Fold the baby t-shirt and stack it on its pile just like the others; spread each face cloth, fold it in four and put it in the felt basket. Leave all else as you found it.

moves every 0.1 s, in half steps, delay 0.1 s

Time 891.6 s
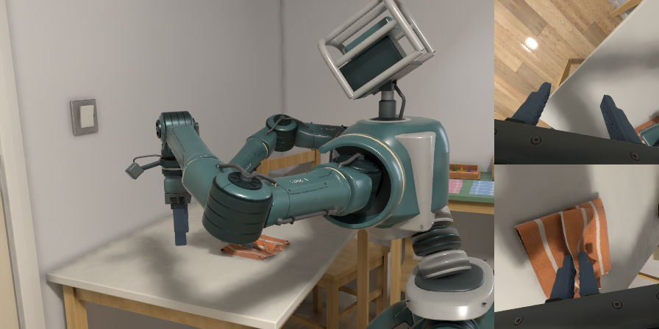C511 R500611549535576554542435564008e523542576 L466580479500600500494500600070e496547412

hold
R500498500500502500508
R499498498499502498510
R499498498499500498506
R499498498500500500504
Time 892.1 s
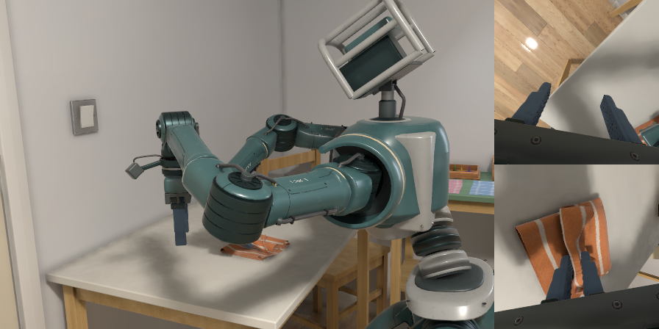C511 R500610549536577553543436564018e523542577 L466580479500600500494500600070e496547412

R499498498
R496494495
R487480482497500500500
R480464467494500502500
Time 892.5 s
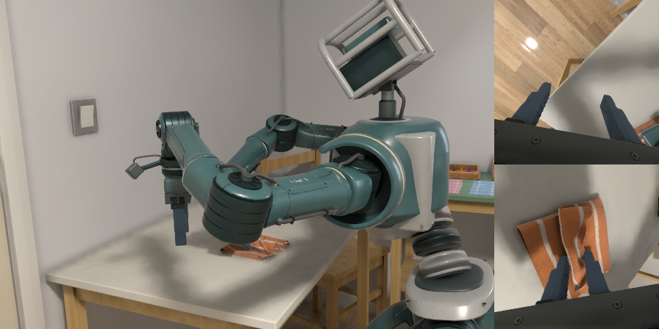C511 R499610549536577553543436564022e523542576 L466580479500600500494500600070e496547412

R483460470492500506500
R489462483489500509503
R498468501483500511500
R509470516478500514503
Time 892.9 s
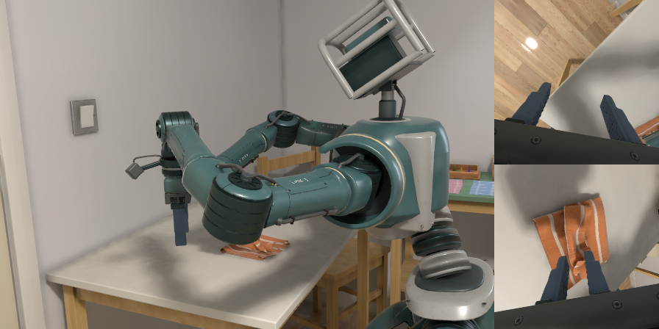C511 R496602543533581549545441567025e523538574 L466580478500600500494500600070e496547412

R516474526474500516500
R520478530473500518500
R520486530474500516500
R520494530474500516504
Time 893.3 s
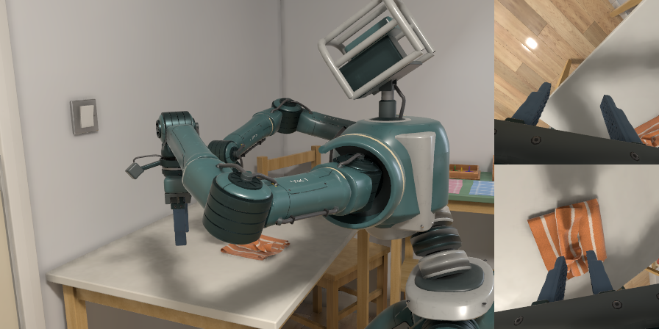C511 R499596548522592533551460576028e528531591 L466580479500600500494500600070e496547412

R521504532476500515500e540492584
R523510533476500515500
R523516530478498514500
R522520529478498514500
